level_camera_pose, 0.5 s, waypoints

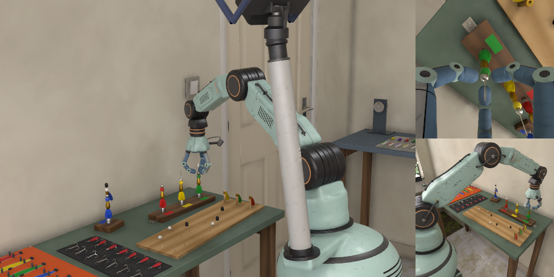R -49 561 1919, 0 100 -1, -32 -1 -95, 21, tips 0 -18 132, 16 9 132, -16 9 132. Base. Camera 679, -1 22 98, 100 2 0
R488640730500600499468499405021t500500500i500500500m500500500 B500500500

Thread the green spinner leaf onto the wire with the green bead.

R493627727500600499449499414021i499499500 B499500500
